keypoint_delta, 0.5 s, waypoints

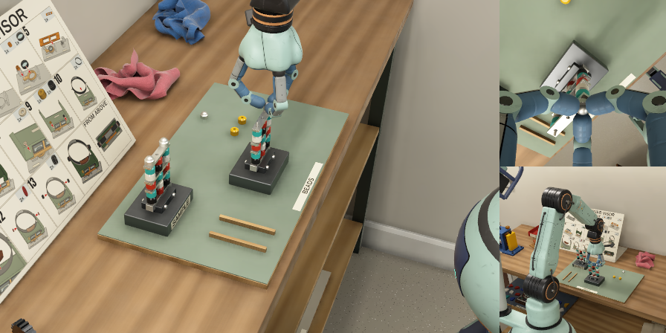R 54 688 1019, 1 100 0, 98 -1 -20, 9, tips 0 -12 132, 11 6 132, -11 6 132. Base. Camera 815, 2 62 78, 100 -4 0

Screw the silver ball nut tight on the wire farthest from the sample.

R500498501504500493496500504i500500500 B500500500
